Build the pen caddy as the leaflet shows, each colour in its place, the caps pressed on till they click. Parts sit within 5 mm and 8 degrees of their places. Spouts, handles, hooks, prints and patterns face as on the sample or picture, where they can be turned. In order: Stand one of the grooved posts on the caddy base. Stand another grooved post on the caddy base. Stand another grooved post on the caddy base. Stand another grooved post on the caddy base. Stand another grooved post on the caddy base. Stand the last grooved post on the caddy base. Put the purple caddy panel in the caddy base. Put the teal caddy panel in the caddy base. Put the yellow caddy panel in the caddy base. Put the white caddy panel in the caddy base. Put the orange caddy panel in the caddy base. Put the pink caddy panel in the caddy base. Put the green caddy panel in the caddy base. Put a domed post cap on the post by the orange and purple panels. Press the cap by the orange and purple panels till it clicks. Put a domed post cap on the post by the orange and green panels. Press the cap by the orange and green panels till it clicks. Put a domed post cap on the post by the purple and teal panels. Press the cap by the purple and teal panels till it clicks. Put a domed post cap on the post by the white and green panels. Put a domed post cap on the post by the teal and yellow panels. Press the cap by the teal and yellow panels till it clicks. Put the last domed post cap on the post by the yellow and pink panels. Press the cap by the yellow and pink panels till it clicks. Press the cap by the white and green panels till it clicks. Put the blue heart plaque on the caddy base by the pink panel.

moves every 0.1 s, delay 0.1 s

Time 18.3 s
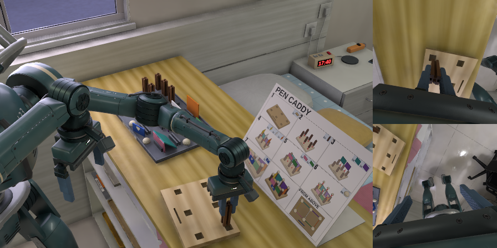C537 R446667416500600499461499408110e404623354 L530726445499600500405500468019e477676498

hold
L505502498500499499500
L508503496
L506504497
L502503499
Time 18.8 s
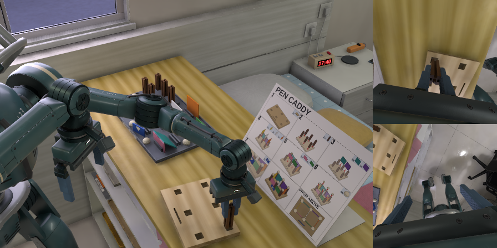C537 R446667416500600499461499408110e404623354 L532727444500600500405500468019e477676495

L500504500
L500504500
L500504500
L500504500
hold
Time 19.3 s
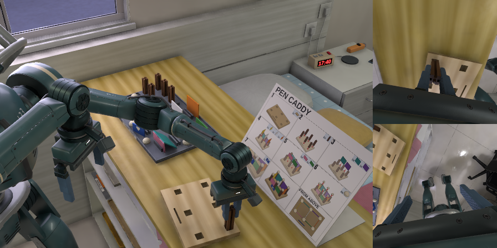C537 R446667416500600499461499408110e404623354 L532729444501600500405501468019e477677495

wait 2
L500505500
L500509500
L499512500
L499514500
L499516500
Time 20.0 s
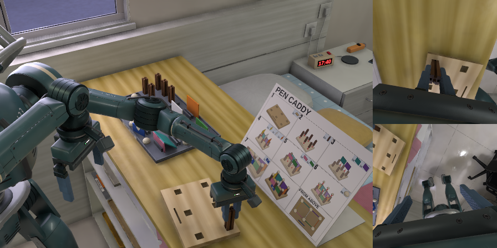C537 R446667416500600499461499408110e404623354 L532730444501600500405501468019e477678494

L499518501
hold
hold
L499514501500500501500
hold
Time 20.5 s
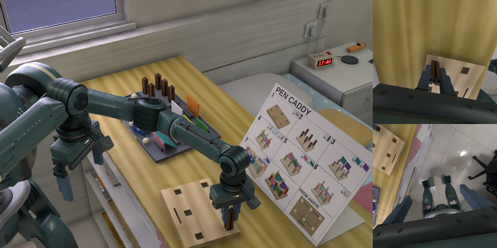C537 R445667416500600499461499408110e404623354 L532732444502600500405501468020e476679495

hold
L500507501
L500502500501500501514
L500500500
hold
hold
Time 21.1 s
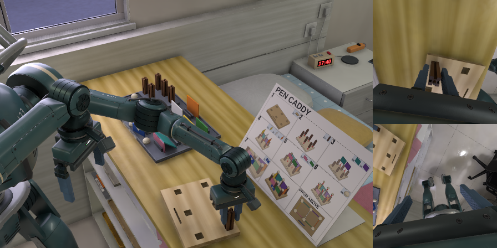C537 R446668416500600499461499408110e404623354 L532732444501600500405501468033e476679495

L500497500
L500486500
L500473503
L496466515500499500500e504484521
L492467529500499500503
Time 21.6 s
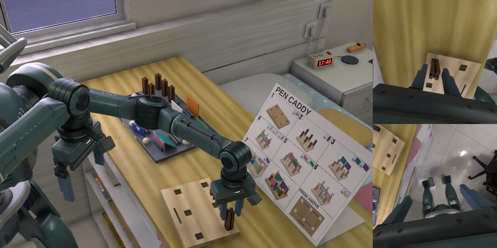C537 R446667416500600499461499408110e404623354 L532726444501600500405501468034e477676495

L489479542499498500500
L486492549499498501500
L484498553500498501500
L484499552
L485499553500498501500
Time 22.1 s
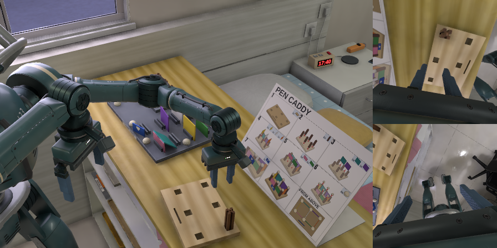C537 R446667416500600499461499408110e404623354 L526716467501600499406501465037e476675521

L485499553500498501500
L485499553500498501500
L485499552500498501500
L485499551
L485499552500498501500
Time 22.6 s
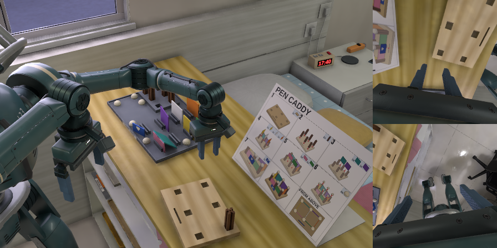C537 R446667416500600499461499408110e404623354 L519715496501600499408500462037e465675547

L485498552500498500500
L485499553500498500500
L486499552
L485499552500498501500
L485499552
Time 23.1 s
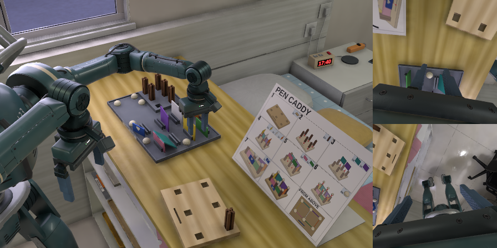C537 R446667416500600499461499408110e404623354 L511715524501600499409500459037e448670566

L485498552501498500500
L485498553501498500500
L485499552500498501500
L485499552500498501500
L485499552500498500500e476491509
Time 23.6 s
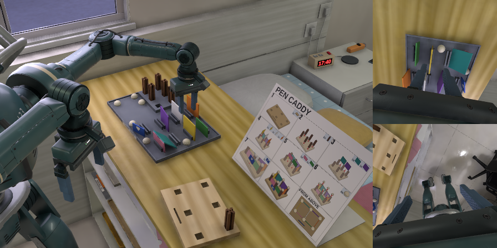C537 R446667416500600499461499408110e404623354 L503714553500600499411499455037e432663576

L485498552500498500500e479494507
L485498552500498500500
L485499552500498500500
L485499553501498500500
L486499552501498500500
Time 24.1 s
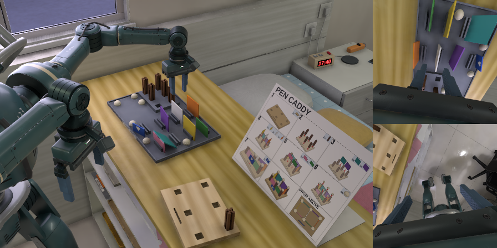C537 R446667416500600499461499408110e404622354 L496713582500600498412499452037e421659579

L487501548
L490509534500499501500
L495516517
L499512506
hold
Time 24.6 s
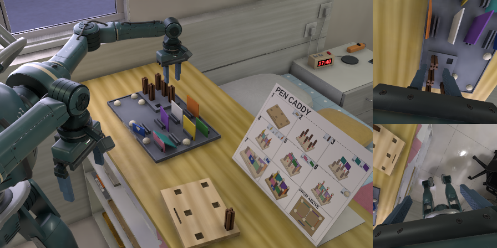C537 R446667416500600499461499408110e404622354 L490717603499600498413498450037e420658579

hold
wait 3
L500501499
hold
hold
hold
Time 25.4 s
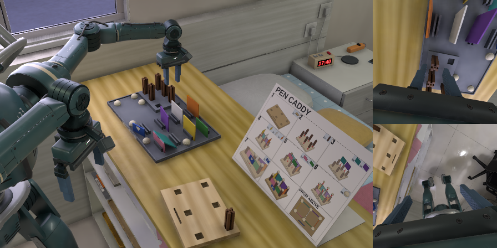C537 R446667416500600499461499408110e404622354 L490718603499600499413498450037e420658579

L499508501500498499500
L499517503500497499500
L499521502
L500522500
L500521499
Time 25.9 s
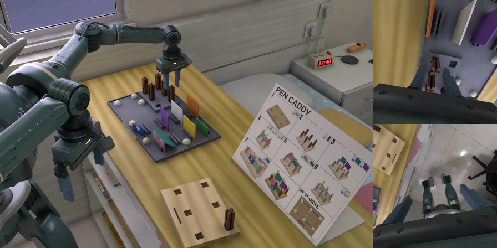C537 R446667416500600499461499408110e404622354 L490725604500600499415499448037e420658579

L499518500
L499510500
hold
hold
L500499501500500500463
hold
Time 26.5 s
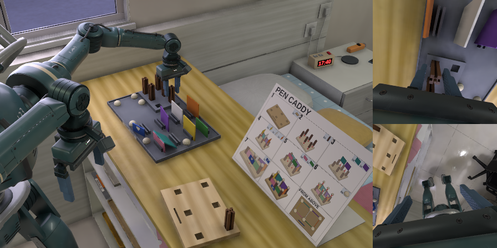C537 R446667416500600499461499408110e404622354 L490731604500600499415499448037e421659579

L500500500
hold
hold
hold
L500499500
L500491500
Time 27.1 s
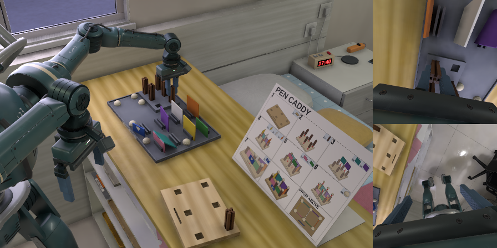C537 R446667416500600499461499408110e404622354 L490731604500600499415499448020e421659579

L500480500
L501466500
L501456500
L500450499
L500448496
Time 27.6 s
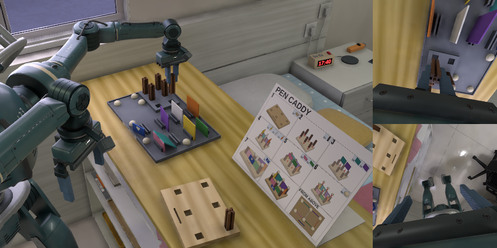C537 R446667416500600499461499408110e404622354 L490715604500600498415499448019e420658580

L503456482
L506470466500501500500
L508488454500502500500e499502500
L508502448500502500500e500503500
L508508445500503500500e503504500
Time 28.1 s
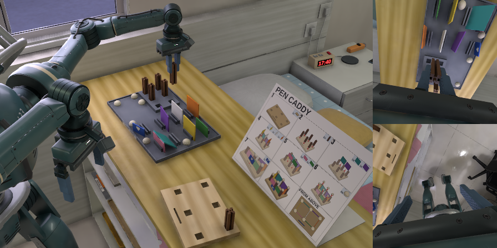C537 R446668416500600499461499408110e404623355 L492698588500600499414500449019e419657580

L508508445
L508509445499502500500
L508510444499502501500
L508508445499502500500
L508508446499502500500
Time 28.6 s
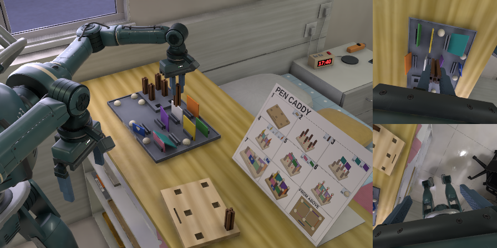C537 R446667416500600499461499408110e404623354 L496703558500600499412500453019e423659579

L508508446500503500500
L508508445
L509508445500502500500
L508509446499502500500
L508508446499502500500
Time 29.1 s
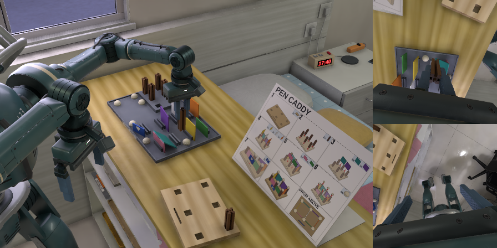C537 R446667416500600499461499408110e404623354 L500707528500600500410500457019e438665572

L508508446500502500500
L508508446500502500500e534513472
L508508445500503500500e534510468
L509508445e531510467
L508508445499502500500
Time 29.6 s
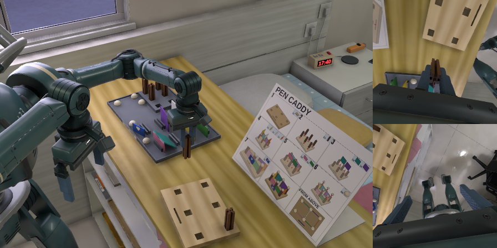C537 R446667416500600499461499408110e404622354 L503712498500600500408500461019e457673558

L508508446499502500500
L508508446500502500500
L508508446500502500500
L508508446500502499500
L508508446500503499500
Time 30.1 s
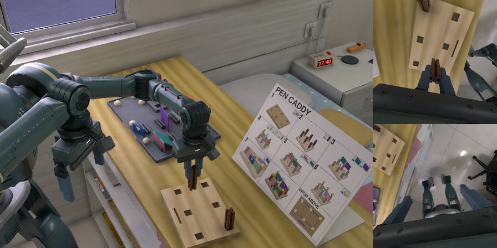C537 R446667416500600499461499408110e404623354 L507716468499600500407499464019e471678534

L508508446
L508510448499502500500
L507511453499502500500
L504514470e503499472
L502516487e500502490
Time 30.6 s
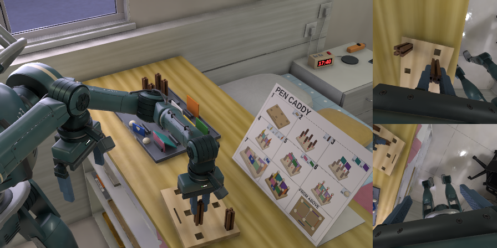C537 R446667416500600499461499408110e404623354 L511721441499600500405499468019e477680508

L501511497
hold
hold
L500500501
hold
hold
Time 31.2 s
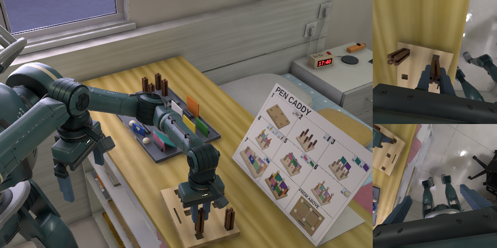C537 R446667416500600499461499408110e404623354 L511725439499600500405499467019e477681505

hold
L500500501
hold
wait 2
L500503495501500499500
L500506491
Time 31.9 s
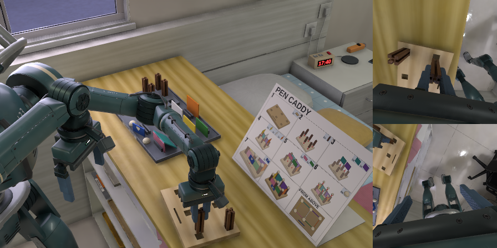C537 R446667416500600499461499408110e404623354 L511725439499600500405499467019e477681505

L500506492501500499500
L500505497
L500504500
L500504501
L500504500
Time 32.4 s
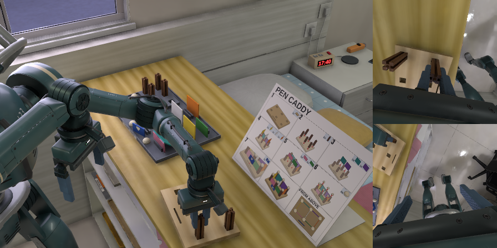C537 R446667416500600499461499408110e404623354 L511728437501600501405501467019e476682503

L500504500
hold
hold
L500505500
L500508500499499501500
L500511500
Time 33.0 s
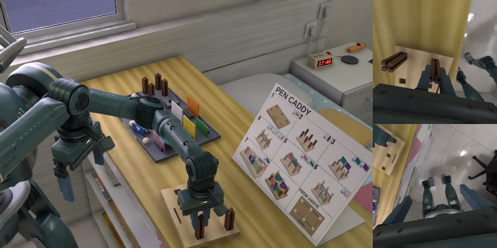C537 R446667416500600499461499408110e404623354 L511729437501600501405501467019e476683503

L499514501
L499516501499500500500
L499516500
hold
hold
